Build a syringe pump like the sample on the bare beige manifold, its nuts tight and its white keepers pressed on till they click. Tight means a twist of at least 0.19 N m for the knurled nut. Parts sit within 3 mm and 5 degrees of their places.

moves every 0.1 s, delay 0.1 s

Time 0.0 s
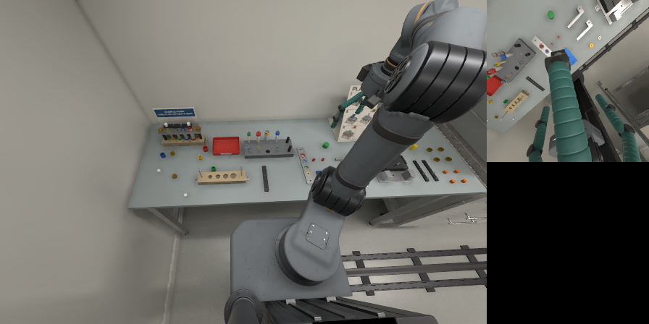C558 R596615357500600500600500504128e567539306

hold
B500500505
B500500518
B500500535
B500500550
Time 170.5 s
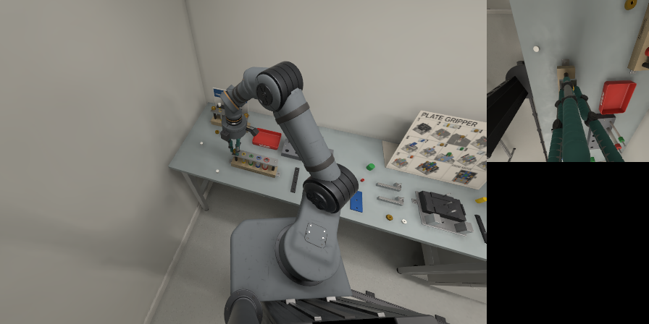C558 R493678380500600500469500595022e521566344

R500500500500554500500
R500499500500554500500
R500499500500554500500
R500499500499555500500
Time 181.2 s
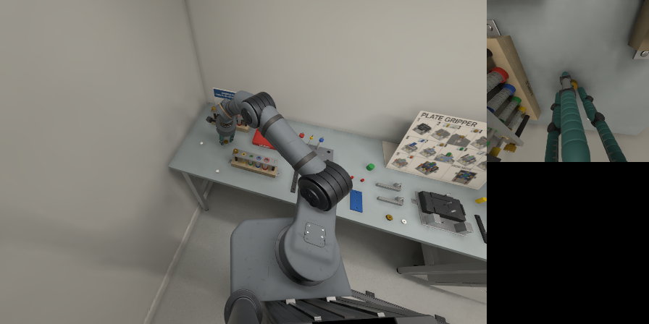C558 R477701416489596525538527412045e513595358

R500493499498476492500
R500496500497469490500
R500497500497466491494
R501496499496465491500
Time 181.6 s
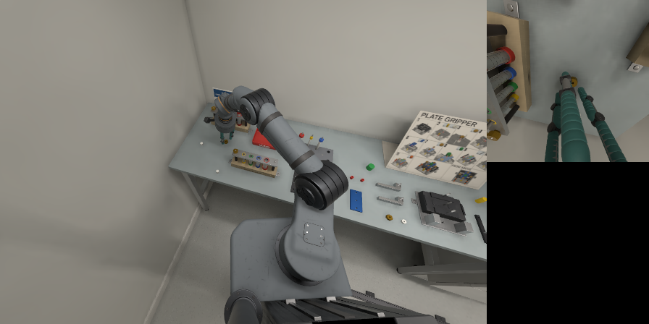C558 R477698416492598518570518431045e511595361

R501496498496465492500
R500497499496465493500
R500497499495465494500
R501497498495465495500
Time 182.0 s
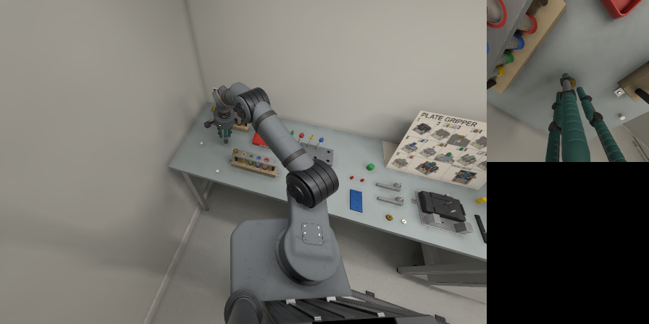C558 R478696416496600508597506477039e507597364

R502499498495466495500
R501502499496475497500
R500505499498486498500
R501504500
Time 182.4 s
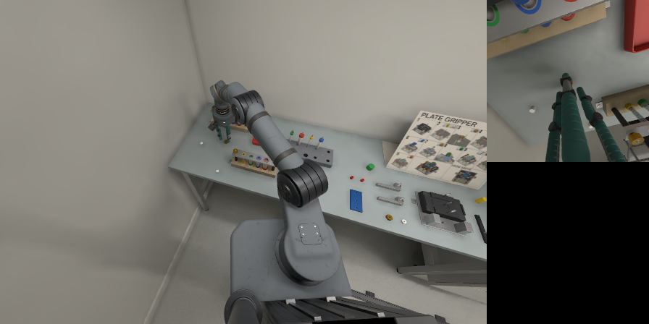C558 R478696415499600500598501519039e504602366

R500502500500499500500
hold
hold
hold
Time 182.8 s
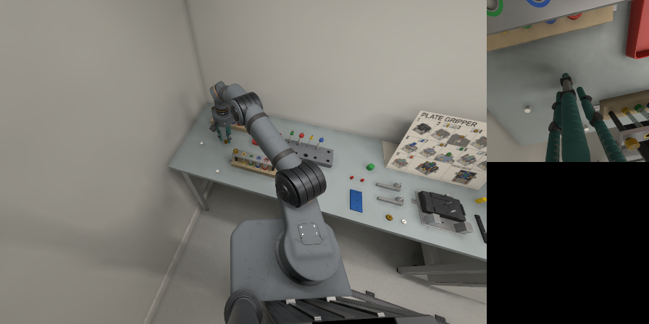C558 R478697415500600500598500522039e504602366

hold
hold
R499505499
R499511498
R499513498
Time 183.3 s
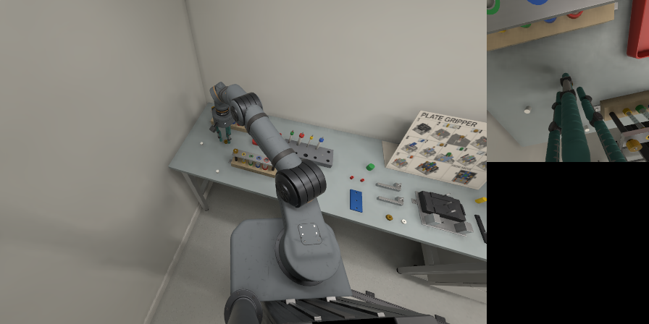C558 R478700414500600500598500521039e503604366

R500511500
R500507500
hold
R500501500
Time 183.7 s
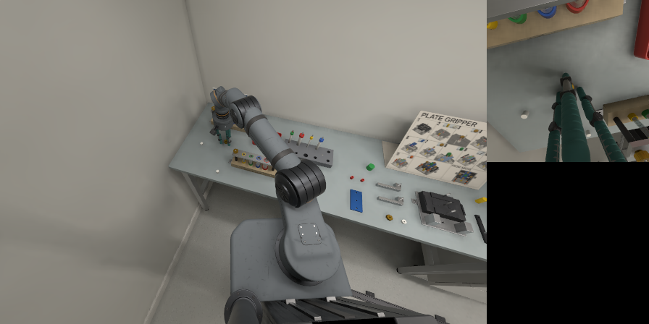C558 R478703414500600500598500521039e503606366

R500500500500500500475
hold
R500500501
hold
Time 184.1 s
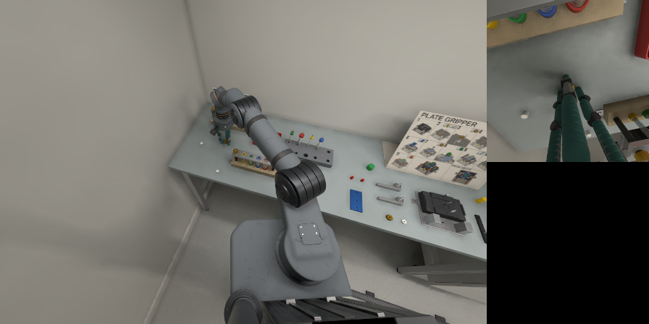C558 R478703414500600500598500521025e503606366

hold
hold
hold
hold
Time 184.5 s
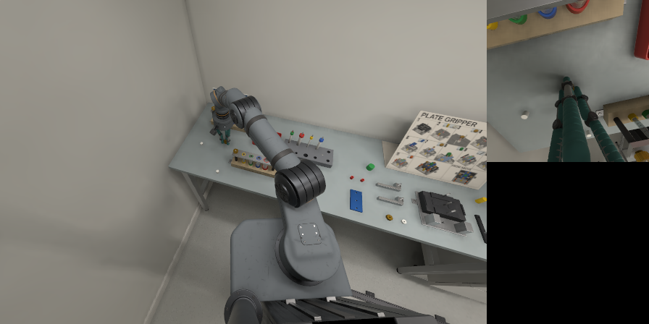C558 R478703414500600500598500521022e503606366

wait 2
R500494499
R501486499
R506476495
R513470489e516469493
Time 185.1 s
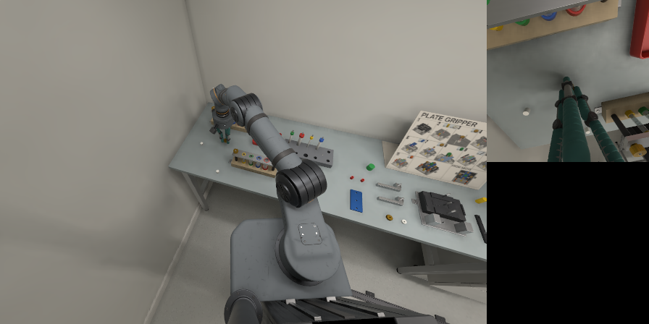C558 R478699414500600500598500522022e504603366

R524467482
R533469475
R537474471
R539479469
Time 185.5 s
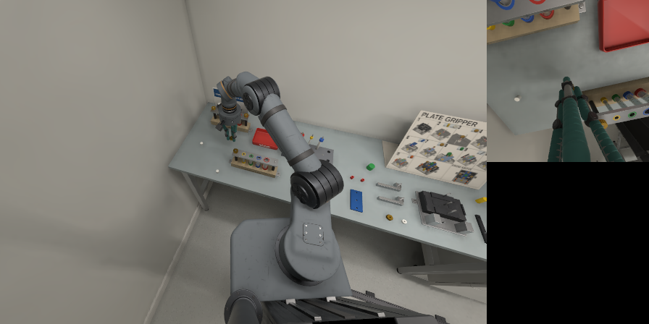C558 R491684404499600502598500522022e517581358

R540484468
R541487467
R542488467498500499490
R543489467
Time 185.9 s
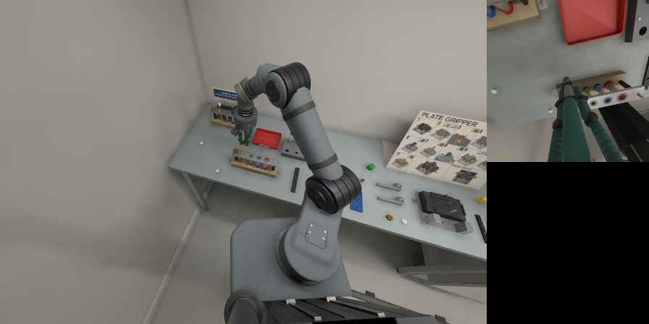C558 R509677390500600501598500522022e532567348

R542490467
R542490467
R542490468
R540491469
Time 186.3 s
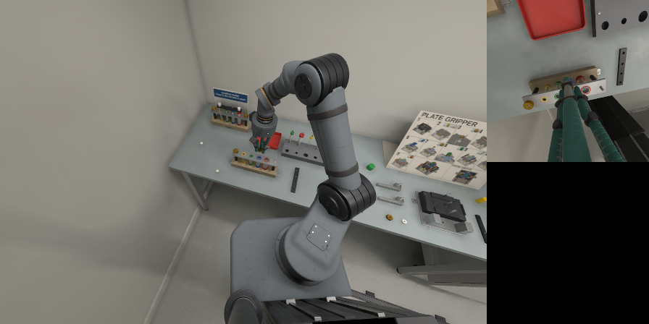C558 R527673375500600501598500522022e546557337

R535493473
R528495478
R517498486
R508502494
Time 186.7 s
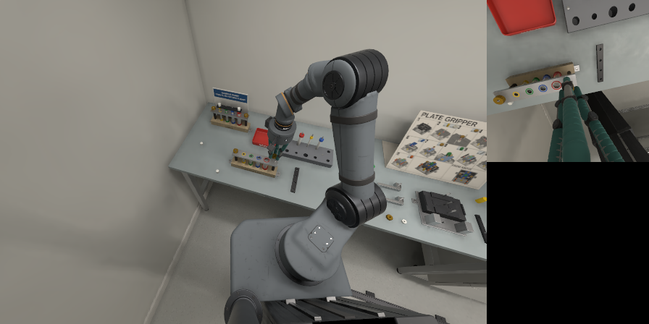C558 R539670366500600500598500522022e554552329

R503504498
hold
R500501500
hold
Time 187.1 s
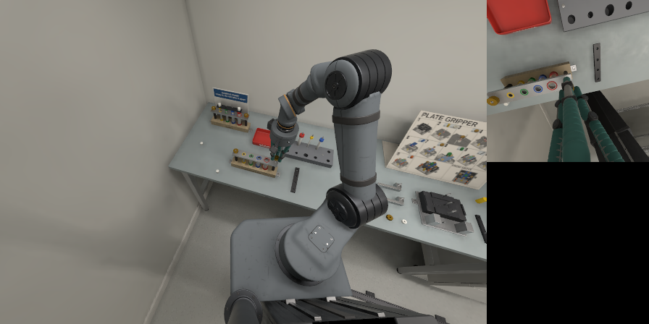C558 R540671365500600500598500522022e554553329

hold
hold
R500500500
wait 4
R499502498
R498503497
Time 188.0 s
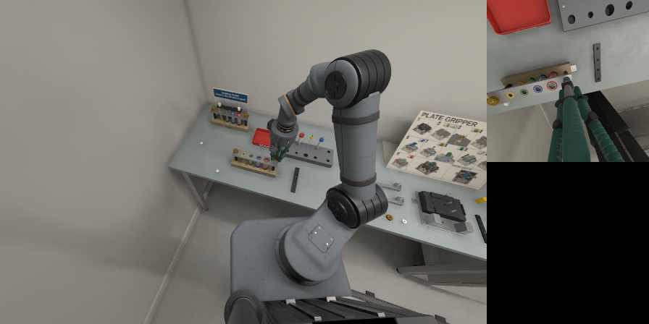C558 R540672365500600500598500522022e554553329

R498504498
R499503500
R500503500500500501500
R500503500
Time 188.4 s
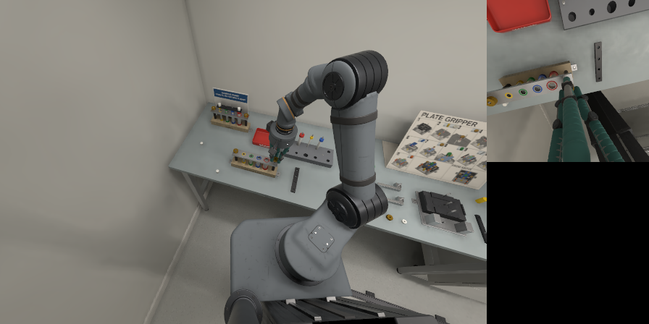C558 R539673364500600500598500522022e553553330

R501504500
R500504500
hold
hold
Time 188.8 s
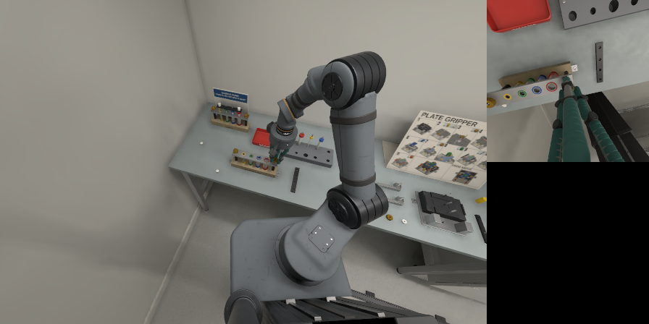C558 R539675364500600500598501522022e553554331

hold
R500500500501478500500
R500501500501456500500
R500502500500449500500
R500502500500448499500
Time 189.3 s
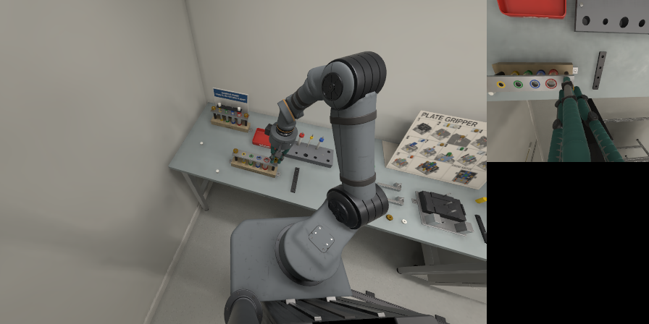C558 R539675364499600500585500552022e553554331

R500501500500448499500
R500501500500452500500
R500502500500470500500
R500503500
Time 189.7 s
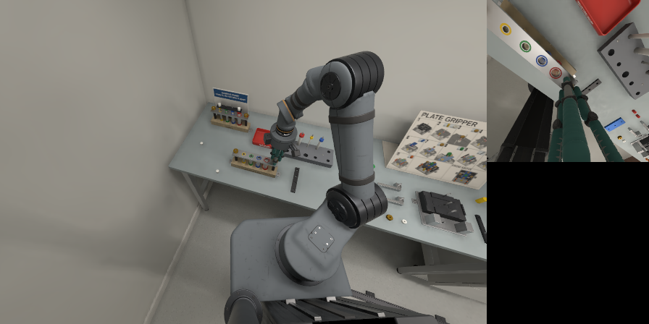C558 R539676364500600500525500597022e553554332

R499502500500498500500e501505499
Re502502497
hold
hold
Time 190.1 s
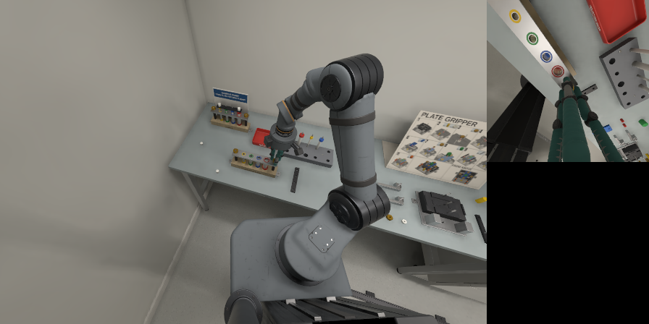C558 R539676364500600500515500599022e553555331

R499502499500523500500
R499502499500546500500
R499502500499554501500
R499502500499554501500
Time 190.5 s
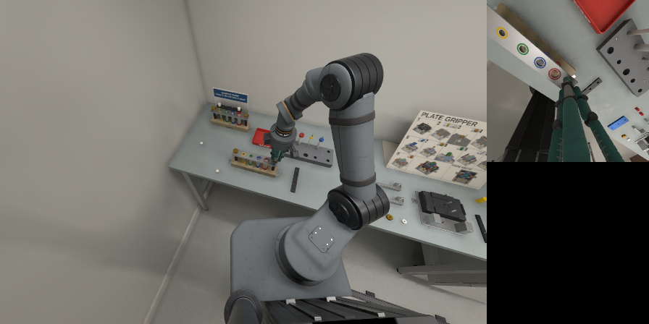C558 R539676364500600500547499588022e553555331

R499502500500555500500
R499502500500555500500
R499502500499554501500
R500501500500555501500
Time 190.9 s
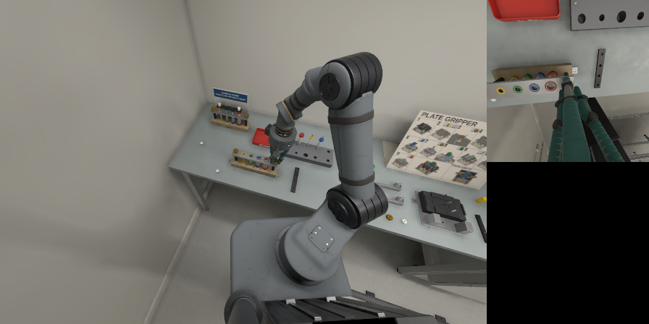C558 R539676364501600500596499527022e552555332

R500501500500554501500e503503498
R500501500500554501500
R500501500500554500500
R500501500499554500500
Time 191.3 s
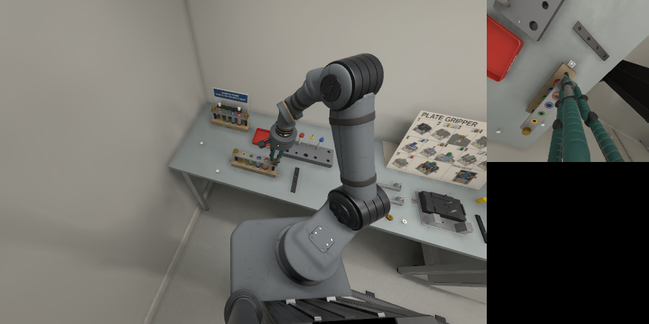C558 R539676364500600500579500439022e553555332

R500501500500554500500
R500501500500554500500
R500501500500553501500
R500501500500552500500
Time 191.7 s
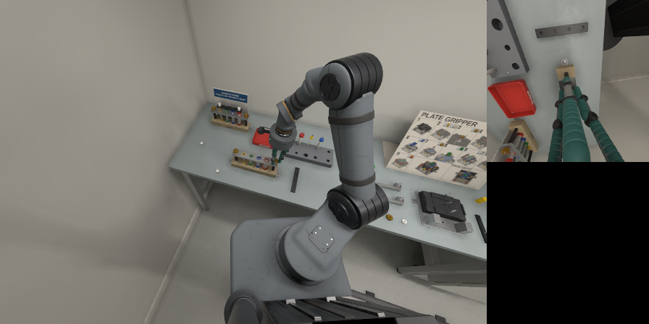C558 R539676364500600500519500402022e553555332

R500501499500553500500
R500501499500554501500
R500501499499553501500e502502500
R500501499499549500500
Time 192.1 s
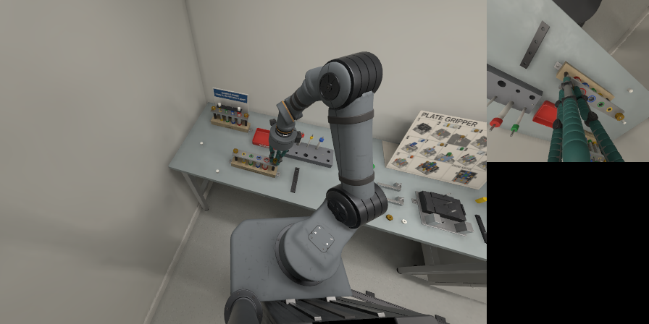C558 R539676364500600500442500418022e553555332

R500501499500531500500
hold
hold
hold
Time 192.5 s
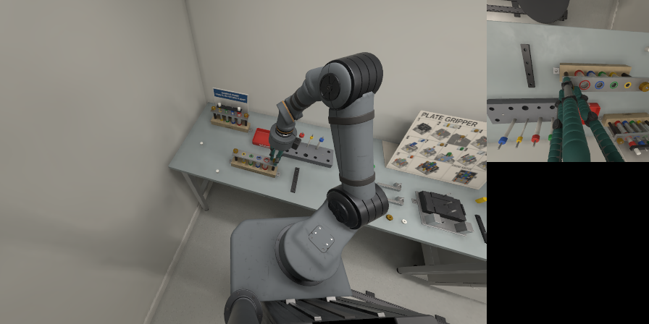C558 R539676364500600500411500454022e553555331

R500501499500499500515
R500501499500494500506
R500501499500475500500
R500500500500456500500
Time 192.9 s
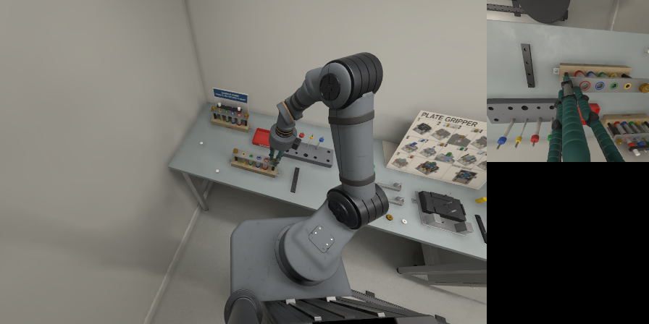C558 R539677364500600500416500446028e553555332

R500500501500447500500
R500500501500446500500
R500500500500446500500
R500500500500446500500e503502496
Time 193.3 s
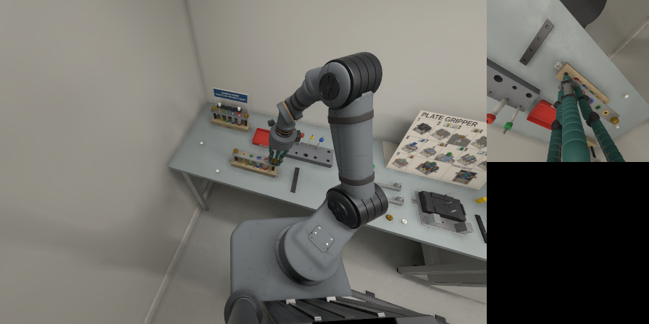C558 R539677364500600500479500402028e553555332

R500500500501446500500
R500500500501446500500
R499500500500446500500
R499500501500446500500
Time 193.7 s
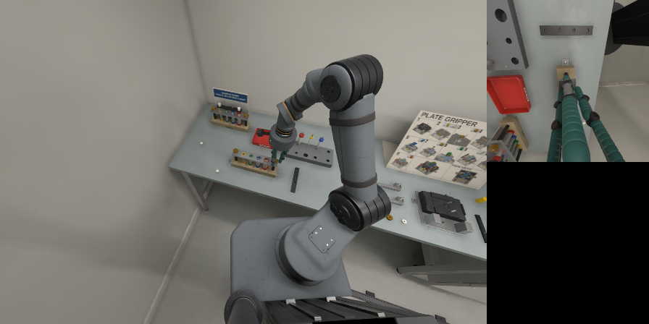C558 R539677364500600500549500413028e553556331

R500500500500446500500
R501499500500446500500
R501500500500446500500
R500500500500446500500
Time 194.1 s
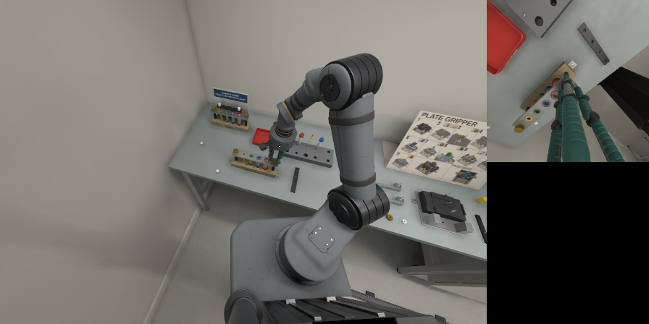C558 R539677364500600500597500477028e553555331

R500500500500446500500
R500500500500446500500
R500500500500446500500
R500500500501446500500
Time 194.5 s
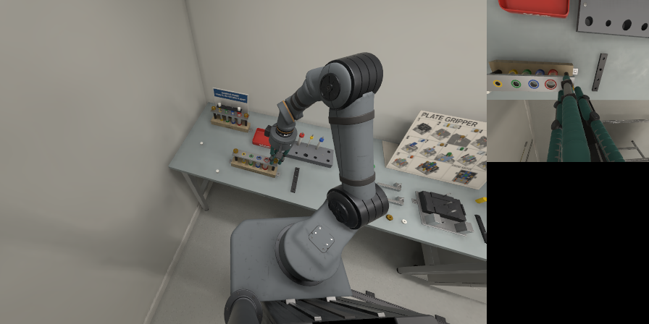C558 R539677364499600500576501565028e553555332

R500500500501446500500
R500500499500446499500
R500500500500446499500
R500501500500446500500e502502498
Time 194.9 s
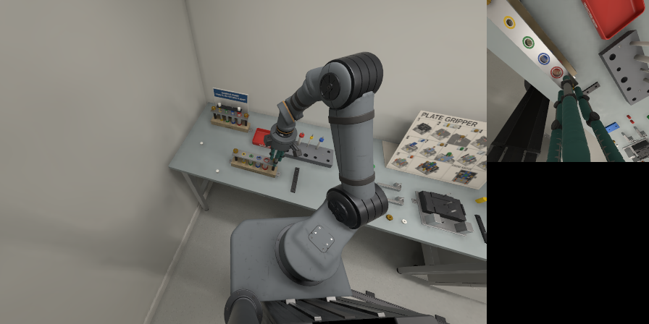C558 R539677364500600500504500600028e552555332

R500500500500446500500
R500500500500446500500
R500500501501446500500
R500500501501446500500
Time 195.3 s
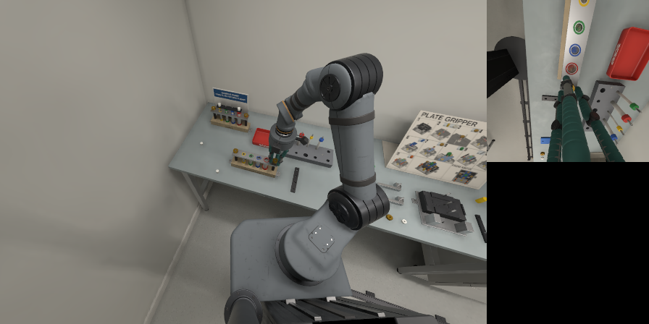C558 R539677364500600500437500578028e553555332

R500500500500446500500
R500500499500450500484
R500500500500468500500
R500500500500491500500
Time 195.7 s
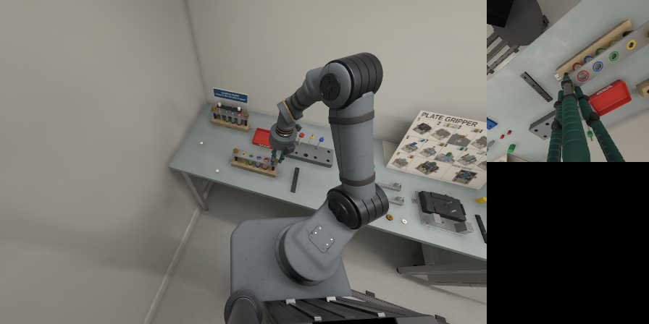C558 R539677364499600500400499503028e553555332

R500500500500520500500
R500500500500543500500
R500500500500553500500e501501498
R500500499499555500500
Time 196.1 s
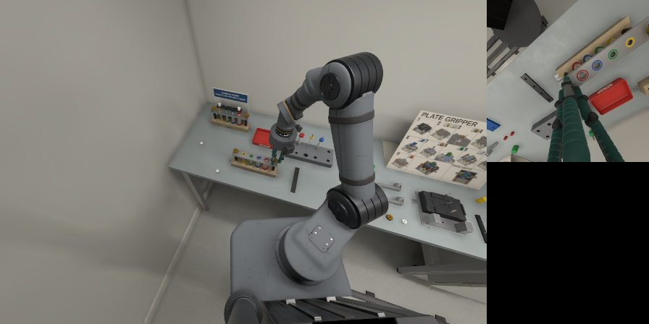C558 R539677364499600500409499540023e553555331

R500500499499554500500
R500500499499555500500
R500500499499555500500
R500500499499554500500
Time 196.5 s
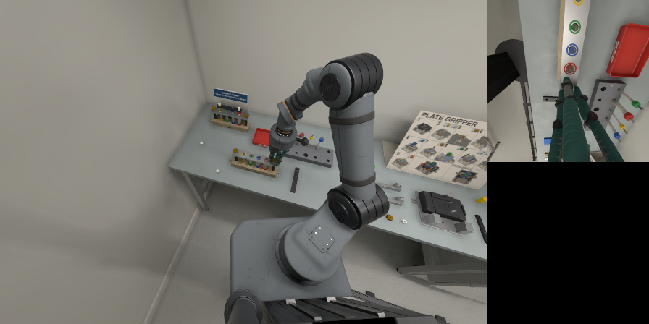C558 R539677364500600500459500591022e553555331

R500500499499554500500
R499500499499555500500e502502497
R499500499499555501500
R499500499500554501500
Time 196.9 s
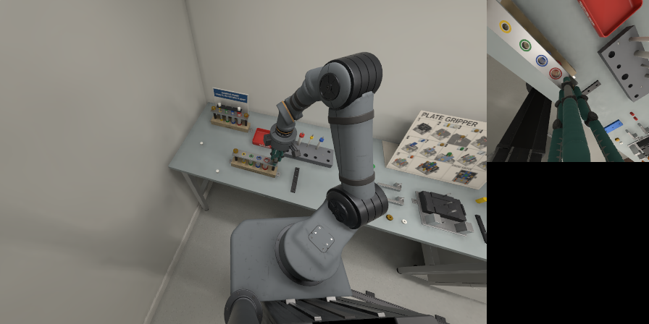C558 R539677364500600500549500587022e553556331

R499500499500554501500
R499500499499554501500
R499500499499554501500
R499500499500555501500
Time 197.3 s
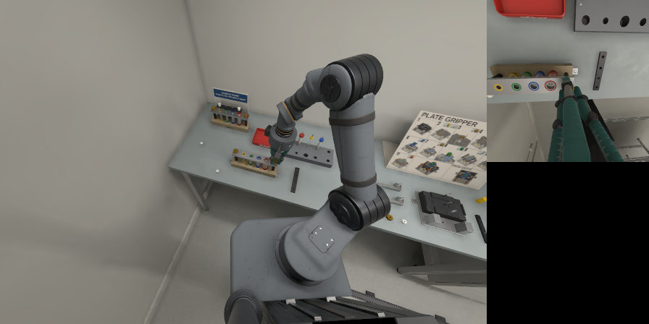C558 R539677364500600500597500523022e553555331

R499500500500555501500
R499499500499554501500
R499499500499554501500
R499499500500555501500
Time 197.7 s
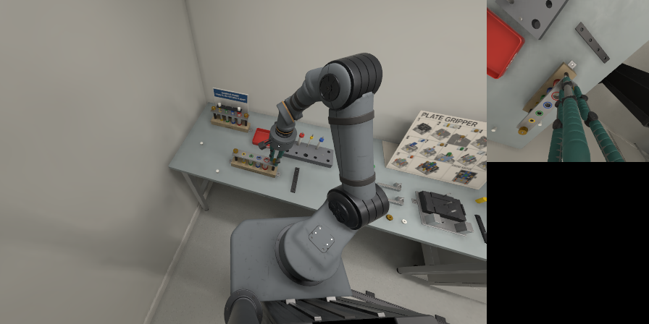C558 R539677364500600500583500443022e553555332

R499499500500554500500e501502498
R499499500500554500500
R500499500500555501500
R500499500500555501500
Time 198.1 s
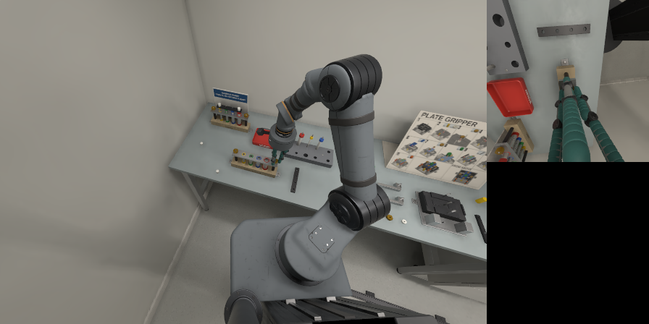C558 R539677364500600500524500403022e553556331

R500499500500554500500
R500499500500554500500
R500499500500554500500
R500499500499551500500
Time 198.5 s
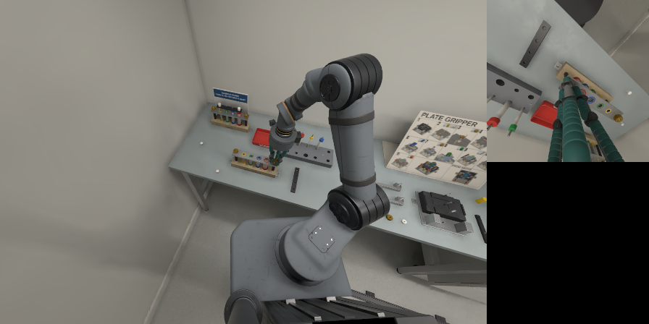C558 R539677364500600500436500423022e553555332

R500499500500532500500
R500499500500511500500
hold
hold
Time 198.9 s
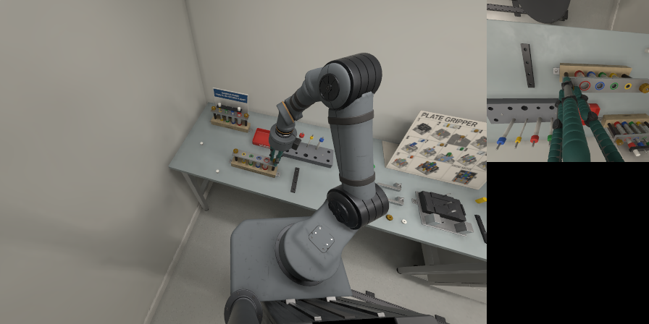C558 R539677364500600500412500453022e553555332

R500499499500499500514
R500499499500494500506
R500499500500475500500
R500500500500456500500
